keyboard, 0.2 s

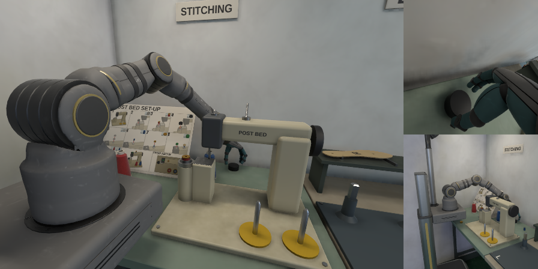R 151 331 756, 0 100 0, 97 0 24, 58, tips 12 4 105, 20 75 106, 6 75 105. Base. Camera 367, 1 27 96, 100 -2 0

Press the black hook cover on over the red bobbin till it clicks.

> d1 f6
